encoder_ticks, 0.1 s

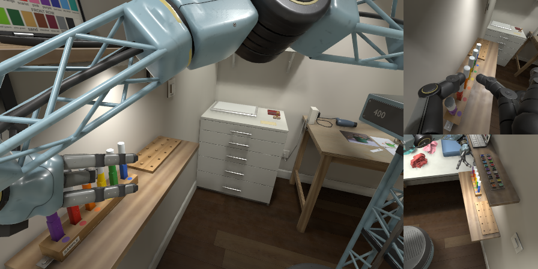R joints -9 81 35 46 94 -105 39, 894 92 173, -2 -89 -46, -100 -2 8, 23, tips 0 -24 176, 30 124 157, 0 22 179, -30 124 157. Torso joints 693. Base. Camera 643 451 443, -3 -91 -41, -100 0 7
1941,2974,2443,2568,3119,851,2492,23,0,-24,176,30,124,157,0,22,179,-30,124,157,693,0,0,2048

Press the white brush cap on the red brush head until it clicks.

1939,2985,2442,2557,3118,854,2488,23,0,-24,176,30,124,158,0,22,178,-30,124,157,692,0,0,2048
